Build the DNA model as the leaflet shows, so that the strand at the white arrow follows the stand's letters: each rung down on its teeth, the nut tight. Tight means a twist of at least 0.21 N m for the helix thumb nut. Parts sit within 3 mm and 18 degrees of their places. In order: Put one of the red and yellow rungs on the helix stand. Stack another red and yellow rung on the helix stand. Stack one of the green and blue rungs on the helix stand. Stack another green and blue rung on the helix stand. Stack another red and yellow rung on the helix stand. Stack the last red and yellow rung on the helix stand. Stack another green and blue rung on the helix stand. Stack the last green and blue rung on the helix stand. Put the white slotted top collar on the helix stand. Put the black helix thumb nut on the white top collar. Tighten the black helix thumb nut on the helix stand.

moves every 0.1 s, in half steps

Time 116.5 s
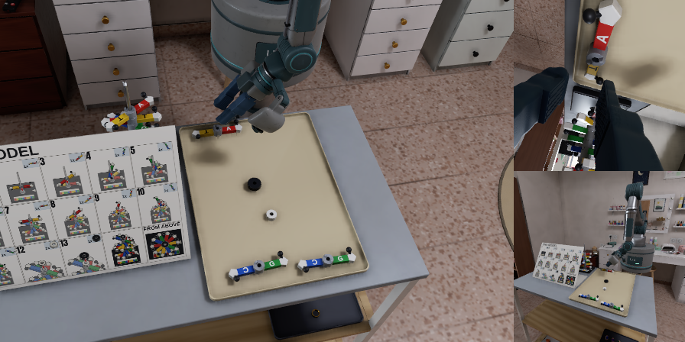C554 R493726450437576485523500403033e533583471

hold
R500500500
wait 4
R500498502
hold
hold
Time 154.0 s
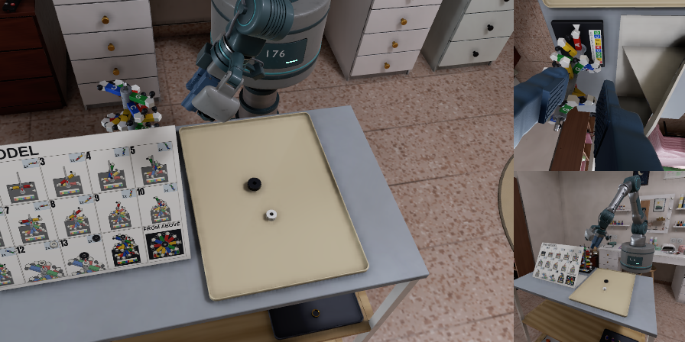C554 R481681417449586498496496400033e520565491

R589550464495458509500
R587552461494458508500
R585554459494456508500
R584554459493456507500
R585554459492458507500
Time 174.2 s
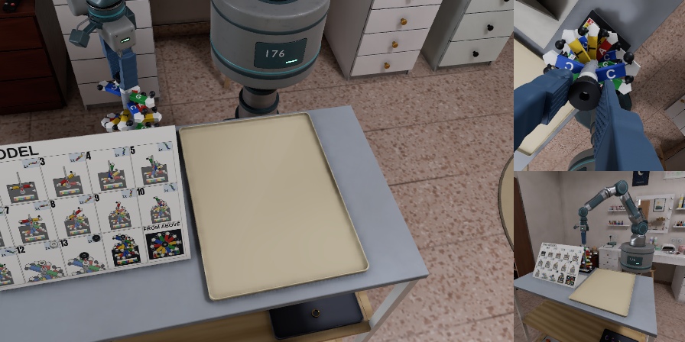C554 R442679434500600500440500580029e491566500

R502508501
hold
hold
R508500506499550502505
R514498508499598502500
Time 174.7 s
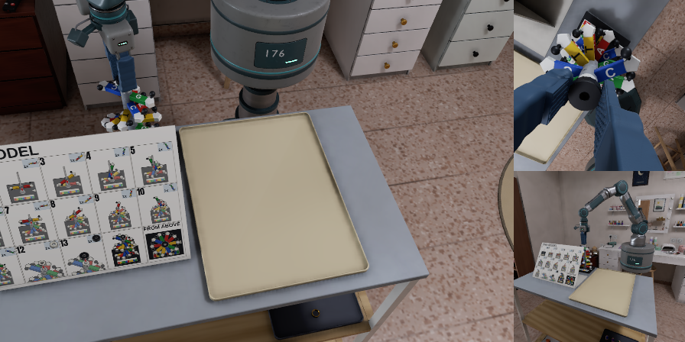C554 R442680434500600500451500587029e491566500

R518498505500616500500
R518498503500616500500
R518498499500618500500
R518498496500618500500
R516498492499618498500
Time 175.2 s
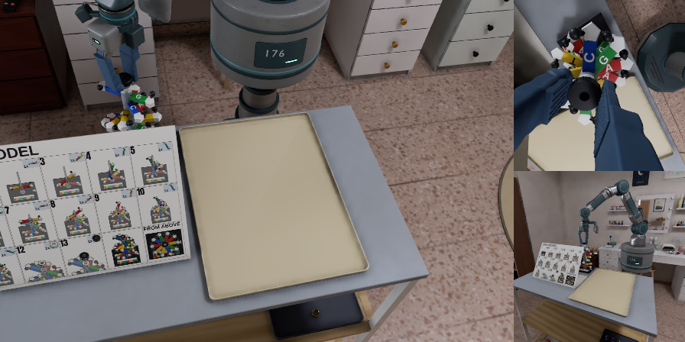C554 R447680434499600500564500576029e493565500

R512498490497616499500
R510498487497616500500
R507498485498618499500
R503498484498618499500
R500498484498616502500
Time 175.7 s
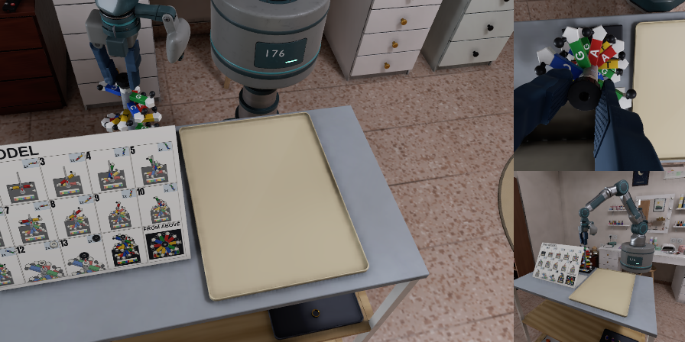C554 R448680431500600501597500477029e493567498

R496498484498616502500
R493498486498618501500
R490498487498618501500
R487498490499616501500
R486498496499616502500
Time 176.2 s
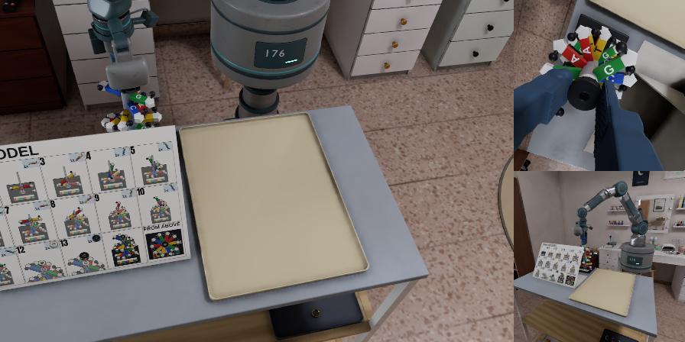C554 R445680428501600501525500403029e492569496

R484498498499618502500
R484498502500618502500
R484498505500618504500
R488498508501618504500
R490498510501616502500
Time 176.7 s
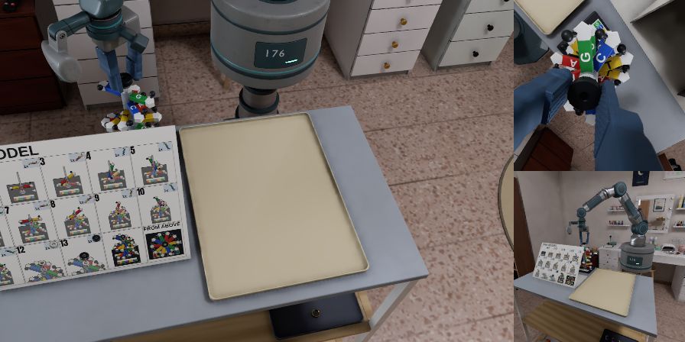C554 R442681428501600500432501426029e490569496

R491498514501616501500
R494498515500618503500
R497498516501618503500
R501498516500610500500
R502498510500570500500
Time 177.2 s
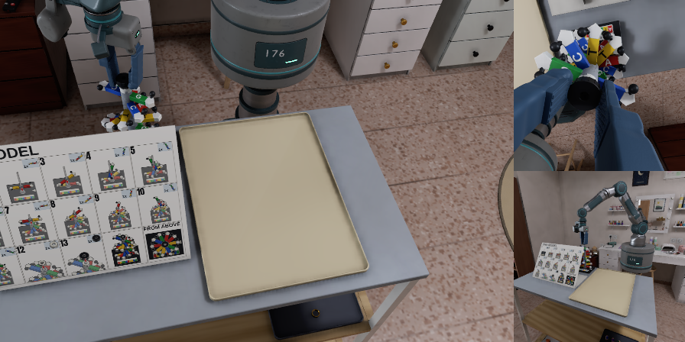C554 R441681432500600499405501531029e490568499

R501498506
hold
hold
R501498502501500502511
hold
hold
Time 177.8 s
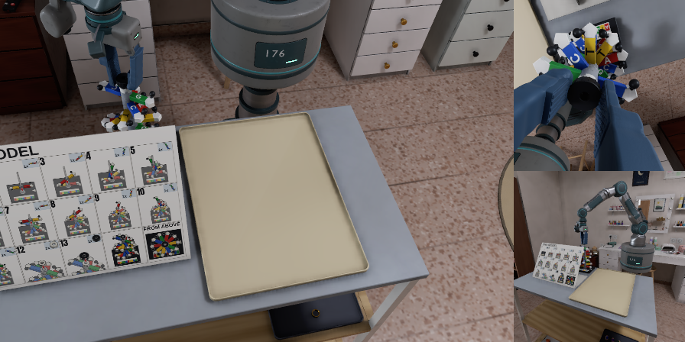C554 R441681432500600499406500535030e490568499

hold
hold
R501496504500500500500
R499496504500498500500
R497496503500492500500
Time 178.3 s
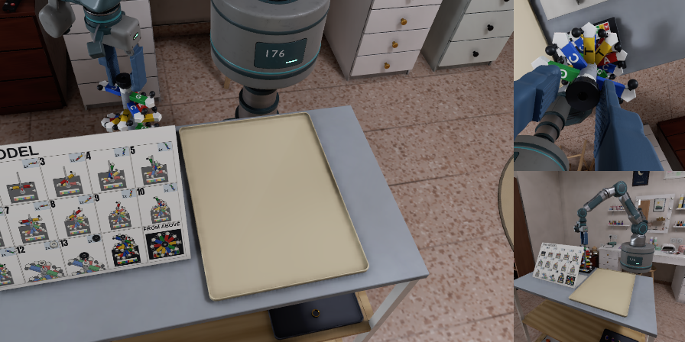C554 R440681432500600500406500534040e490568499

R497498499500464500500
R497498491500422500500
R501498485500392500500
R505496484500384500500
R510496486500382500500
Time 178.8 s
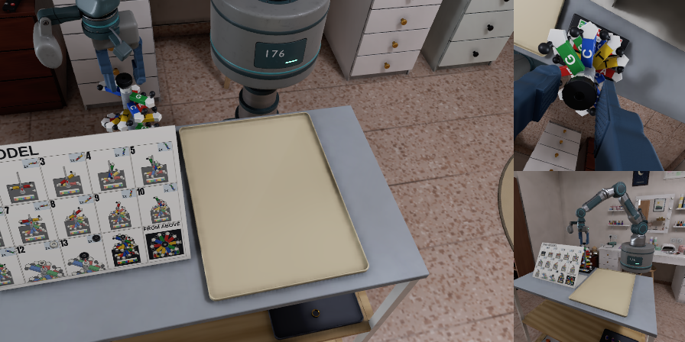C554 R440681429500600500411500453040e489569497

R513496488500382500500
R516498491498382499500
R517498495499384499500
R520498498500384500500
R521496502500382500500
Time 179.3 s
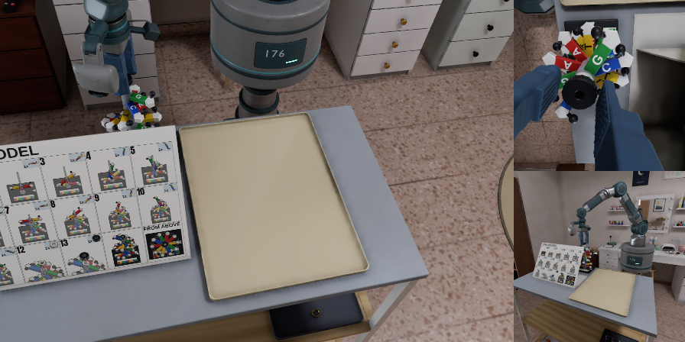C554 R445681426500600500501500400040e491569495

R519496506500382498500
R517496510500384498500
R517498513500384500500
R516498515500382500500
R511496517501382499500
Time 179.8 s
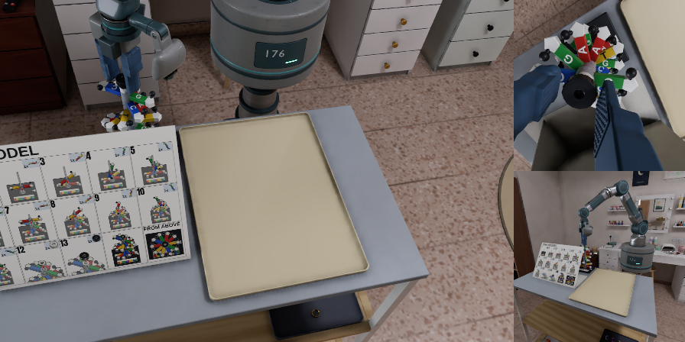C554 R449681429500600500590501456040e493567497

R506496520502384499500
R501496521500384500500
R501498522500382498500
R496498522500382498500
R492498518500384500500
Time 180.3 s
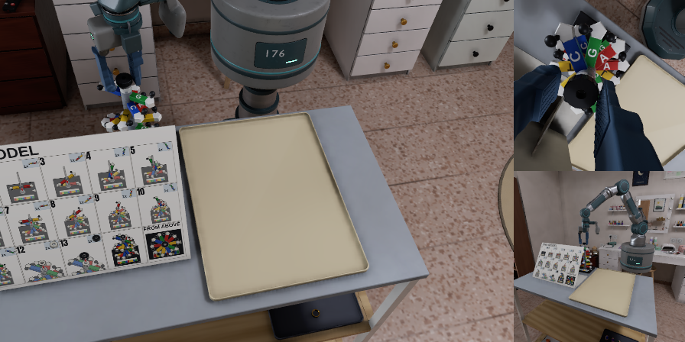C554 R448681434500600500580500560040e494565500

R488496516500384500500
R486496512500382500500
R484496508500382500500
R483498505501384502500
R486498500500400502500
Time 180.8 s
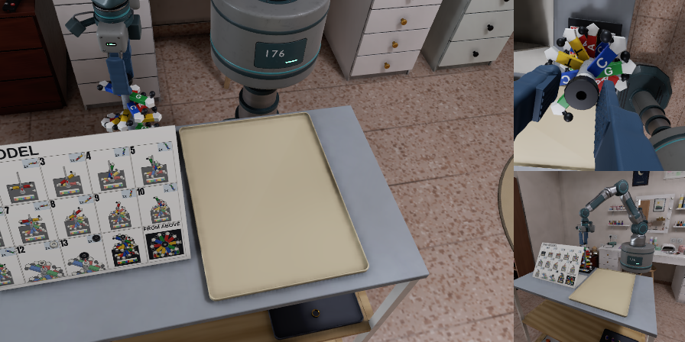C554 R444681435500600500485500599040e492566501

R492498496500426500500
R499496496500456500485
hold
hold
hold
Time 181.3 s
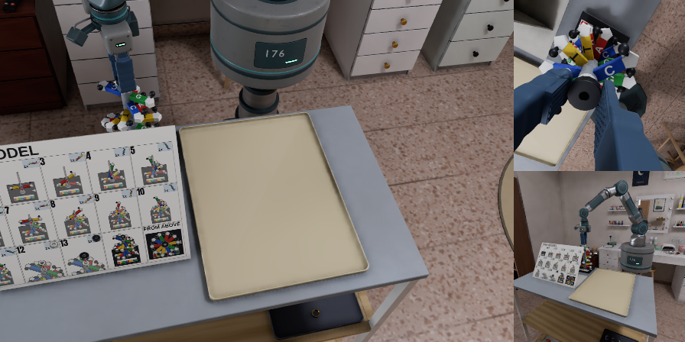C554 R443681435500600500459500591029e491566500

hold
hold
R505498502498524499495
R511498505498568499500
R516498504499602502500
R516498501500612500500
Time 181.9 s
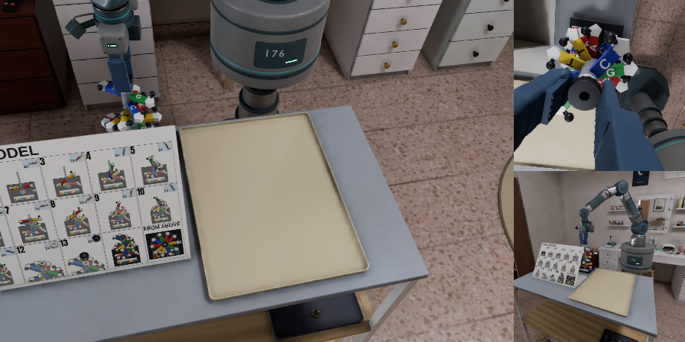C554 R444681435499600500502500600029e492566500

R516498498498612500500
R515498494498612500500
R514498491497612499500
R512498489497612500500
R509498487498614499500
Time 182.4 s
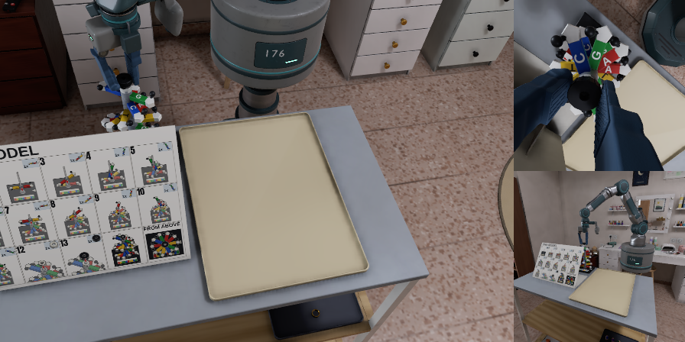C554 R448681433500600501588500548029e494566500

R506498485498614499500
R502498486498612501500
R499498486498612502500
R496498486498612502500
R493498488499612503500
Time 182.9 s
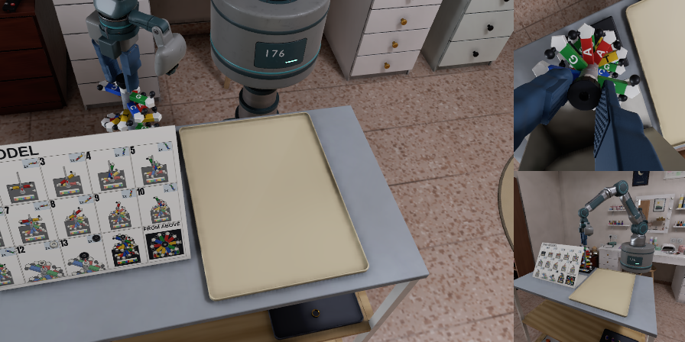C554 R447681429500600501585500447029e493568497

R491498489498612501500
R489498491499614501500
R487498494499614502500
R486498499499612502500
R486498502500612502500
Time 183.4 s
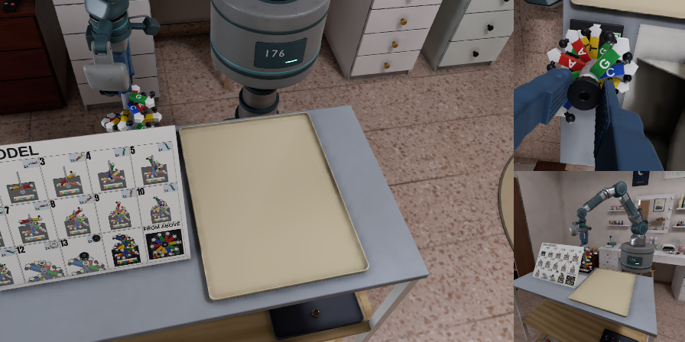C554 R445681427501600501506500400029e491569496

R486496505500614502500
R487496507500614502500
R489496510501612502500
R492496512501612502500
R494496513502614501500
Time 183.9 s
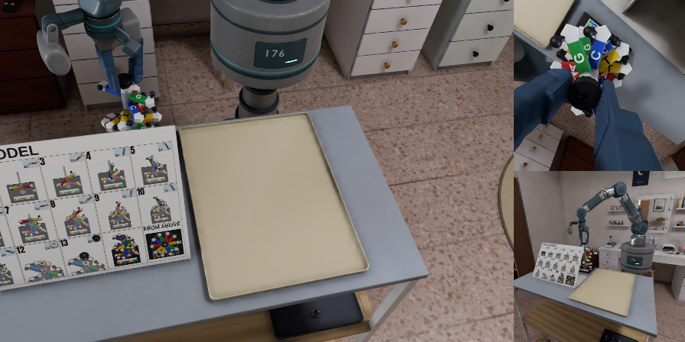C554 R441681429501600500416501445029e489569497

R497496514501614503500
R500496515501614502500
R501496512500588500500
R501496508500544500500
hold
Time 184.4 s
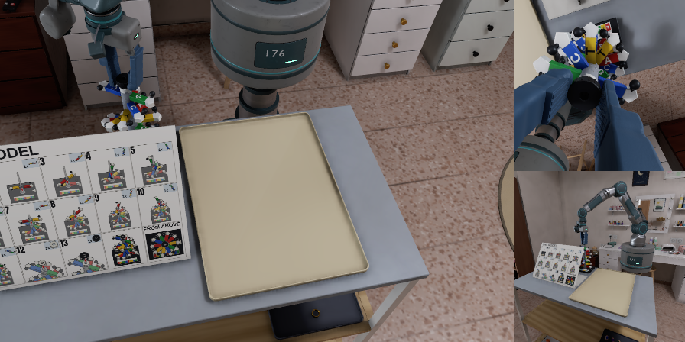C554 R441681432501600500406501535029e490568499

R501496502
hold
R501496502500500500511
hold
hold
hold
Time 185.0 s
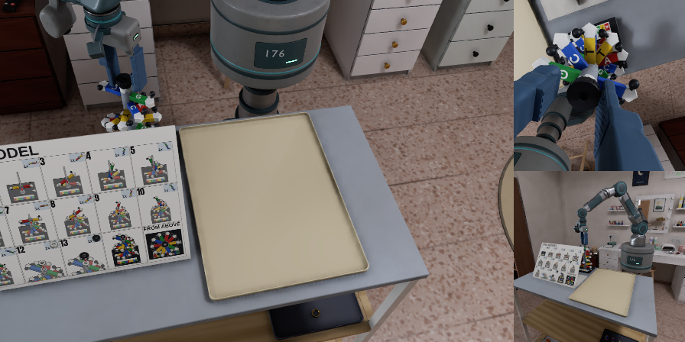C554 R441681432501600500407501536040e490568499

hold
hold
R499498503500496500500
R497498503500490500500
R496498499500464500500
R497496492500422500500
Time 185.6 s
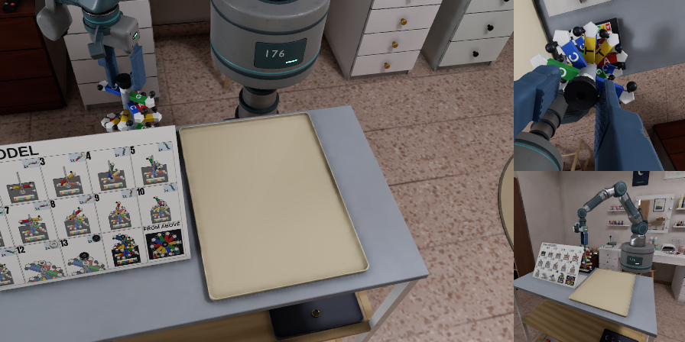C554 R440681432501600500403501524040e489568498

R501496485500392500500
R505498484498384500500
R510498486498384500500
R513498488500382500500
R516496491500382500500
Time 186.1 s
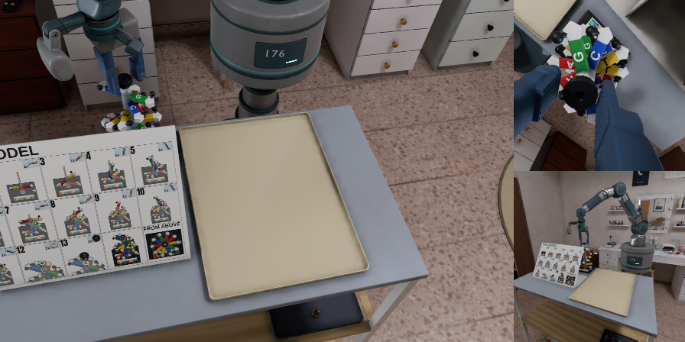C554 R441681428500600501431501427040e489570496

R519496494499382499500
R520496498499384498500
R520498502500384500500
R519498506500382500500
R519496509498382500500
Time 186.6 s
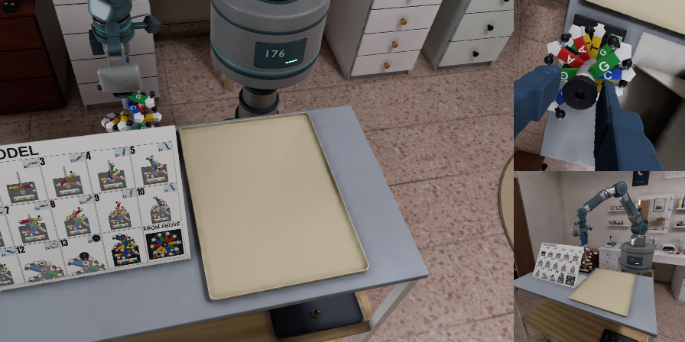C554 R446681427500600501534501406040e492569496

R517496513499384497500
R515496517501384498500
R510498518500382500500
R507498519500382500500
R503496520500384500500
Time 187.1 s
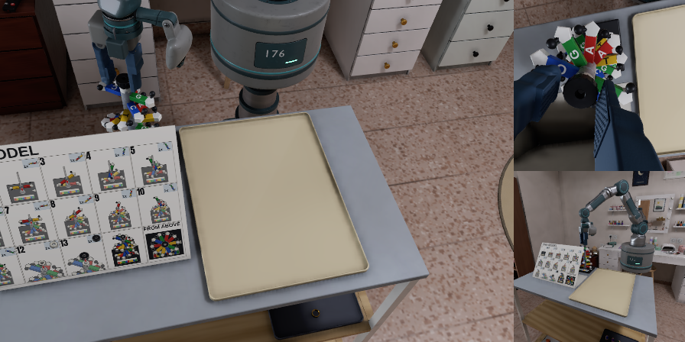C554 R449681430500600500599500487040e494566498

R499496522502384500500
R494498522502382500500
R492498518500382500500
R489496514500384500500
R486496512500384500500
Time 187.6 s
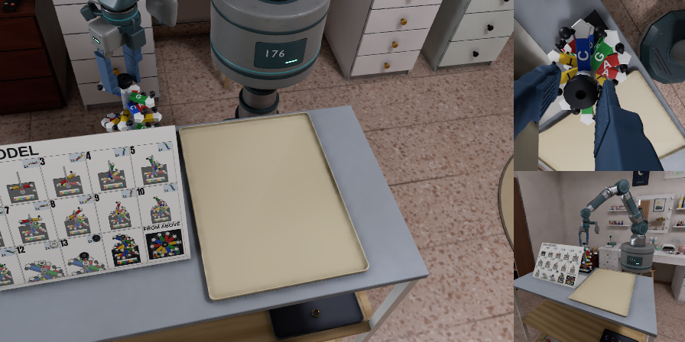C554 R447681435500600500557501582040e493565501

R484498508500382500500
R483498505500382500500
R486496500500398500500
R492496497500426500500
R499498496500458502485
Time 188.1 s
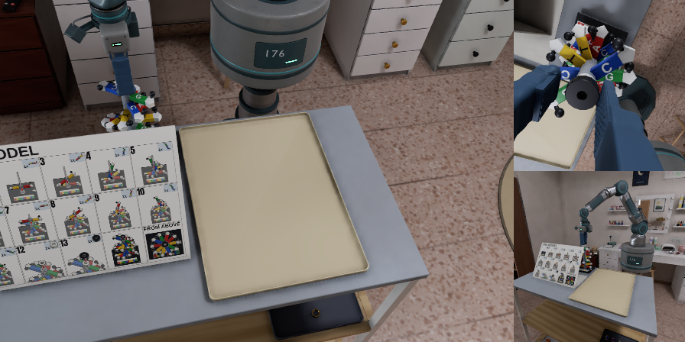C554 R443681435501600500470501595040e491566501

R501498498499484502500
hold
R503498503500500500500
hold
hold
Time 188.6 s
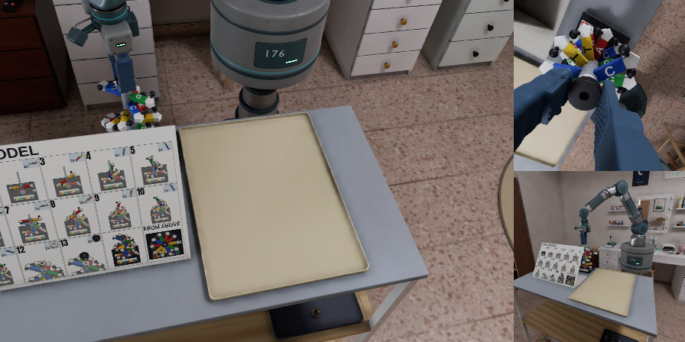C554 R443681434500600500458500591029e491566500

R505498503500526500495
R511498505500570500500
R516498504500602500500
R516498501500612500500
R516498498500612500500
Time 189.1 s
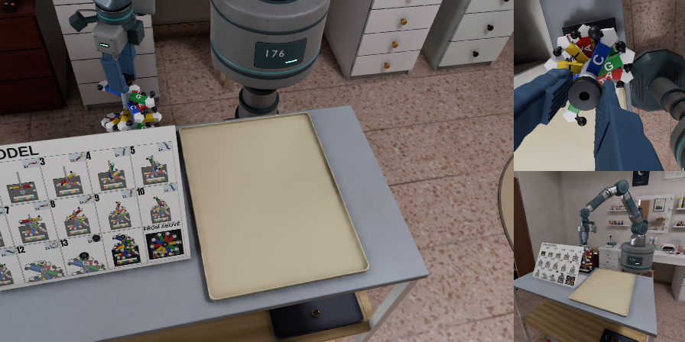C554 R445681435500600500533500594029e493566501

R515498494500612500500
R515498493500612500500
R513498490500612500500
R510498488500614500500
R507498488498614499500
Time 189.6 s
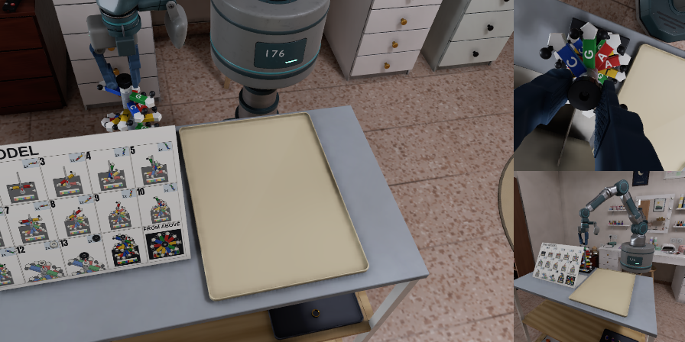C554 R448681432500600501599500517029e494566499

R504498487498612499500
R499498486498612502500
R496498486498612502500
R493498488499612503500
R491498489498612501500
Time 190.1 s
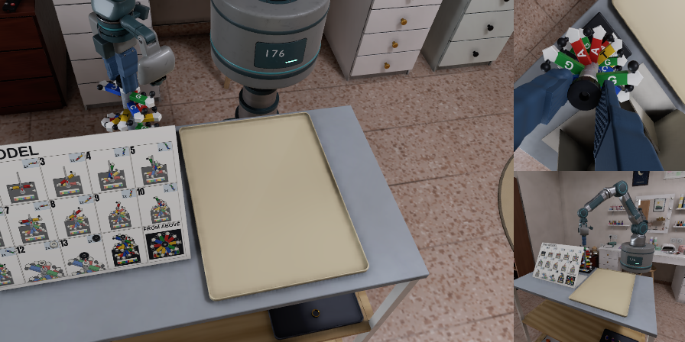C554 R447681428501600501564500423029e492568497

R489498491499614501500
R487498494499614502500
R487498499499612502500
R488498502500612502500
R486498505500614504500
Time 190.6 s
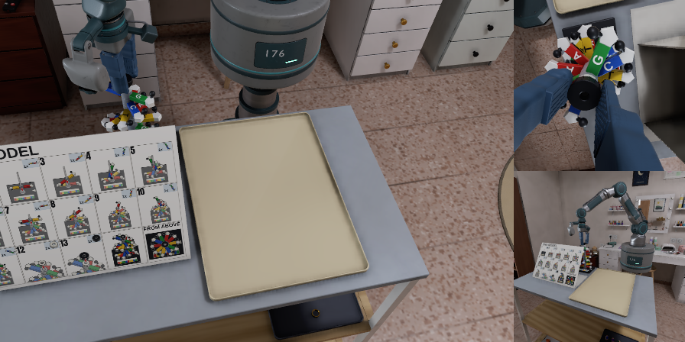C554 R443681428501600500464500407029e490569496

R487498507501614504500
R489498510501612502500
R492498512501612502500
R494498513502614501500
R498498517501614503500
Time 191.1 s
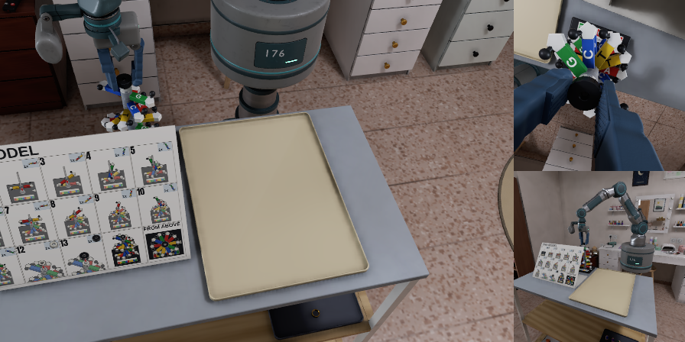C554 R441681431501600500401501485029e489569497

R500498516499614502500
R501498514500588502500
R501498508500542502500
hold
hold
R501498502500500500511
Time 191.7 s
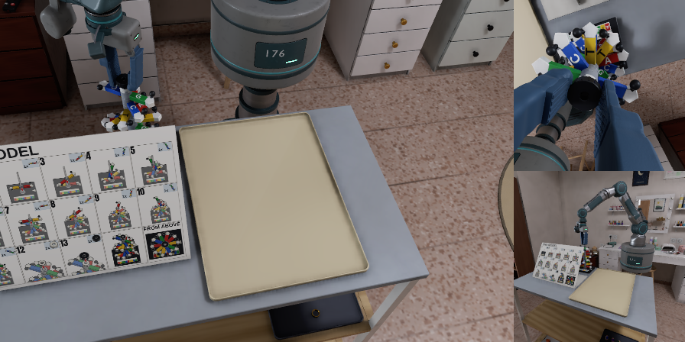C554 R441681432500600499406501535029e490568499

hold
hold
hold
hold
R499496504501494502500
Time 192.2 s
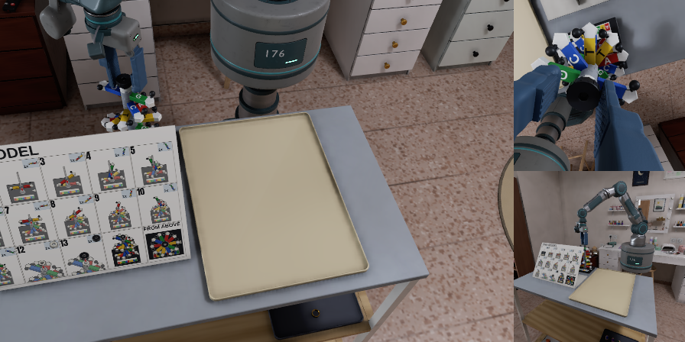C554 R441681432500600500406500534040e490568499

R496496501500482500500
R496496495500444500500
R498498488500404500500
R503498483500386500500
R507496484500384500500
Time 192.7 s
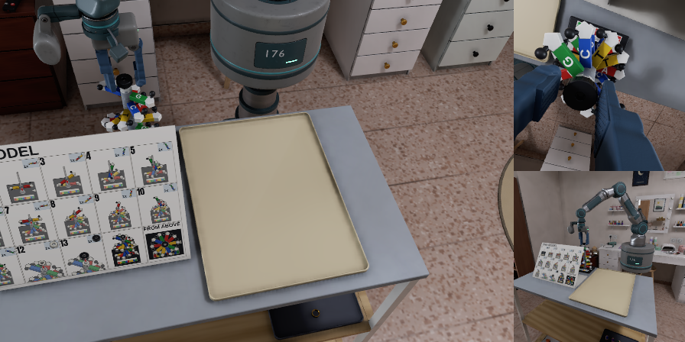C554 R440681429500600500407500464040e489570497

R510496486500382500500
R515498490498382499500
R517498493498382499500
R519496496500384500500
R520496500500384500500
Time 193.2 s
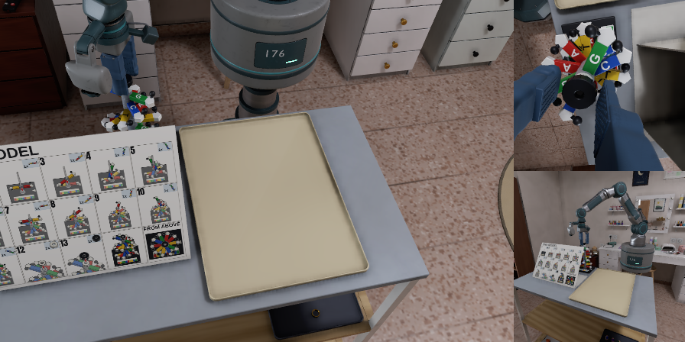C554 R444681426500600501490501400040e491570495

R521498504500382498500
R520498508500382498500
R518496511500384500500
R515496514500384500500
R513496518500382500500
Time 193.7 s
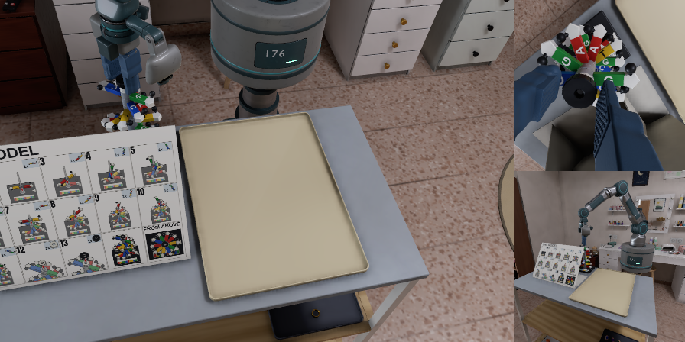C554 R448681428499600500584501446040e493568497

R509498521500382497500
R503496521501384497500
R501498520500384500500
R498498520500382500500
R494496519500382500500
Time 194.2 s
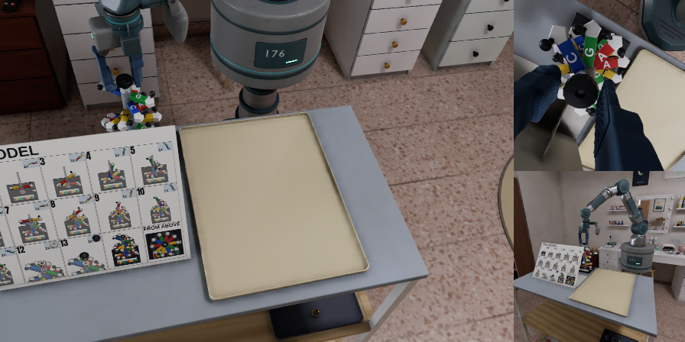C554 R449681433500600500586500551040e494565500

R490496517500384500500
R486496515500384500500
R485498510500382500500
R483498507501382502500
R484498502501388502500
